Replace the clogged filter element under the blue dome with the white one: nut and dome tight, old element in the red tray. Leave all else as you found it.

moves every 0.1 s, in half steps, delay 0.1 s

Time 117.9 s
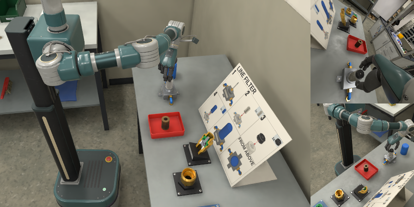C545 R516716513500600500497500400041t515519624i524574626m507575625r490540566l479540559e488651465

R498500500498380500500e507502444
R498500500500380500500
R498498500500380500500
R498498500500380500500
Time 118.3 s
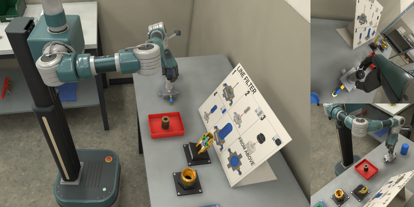C545 R516716513500600500574500433041t515519624i524574626m507575625r490540566l479540559e489648452

R498500500500380500500
R500500500500380500500
R498500500500380500500
R498500500502382500500
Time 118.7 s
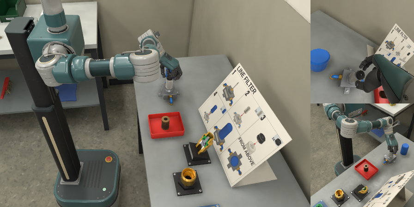C545 R516716513500600499600500503041t515519624i524574626m507575625r490540566l479540559e487643433

R498500500502384502500
R500498500502398500500e476494433
R502498502502414500500
R502498502502426500500
